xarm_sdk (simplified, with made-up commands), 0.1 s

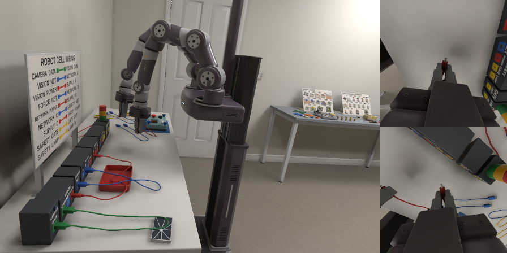R 456 -110 954, 6 4 -100, 69 -72 1, 11. L 358 22 916, 0 0 -100, 96 -29 0, 11. Base. Camera 305 1198 1322, -16 -94 -29, -98 14 12
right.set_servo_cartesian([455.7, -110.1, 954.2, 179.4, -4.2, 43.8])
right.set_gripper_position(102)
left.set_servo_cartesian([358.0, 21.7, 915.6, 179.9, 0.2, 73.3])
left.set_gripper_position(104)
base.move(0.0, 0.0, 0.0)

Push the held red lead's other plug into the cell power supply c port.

right.set_servo_cartesian([430.9, -123.1, 998.3, 179.9, -6.2, 26.3])
right.set_gripper_position(4)
left.set_servo_cartesian([365.8, 63.9, 956.9, 180.3, -0.1, 52.3])
left.set_gripper_position(0)
base.move(-0.1, -0.1, 0.0)
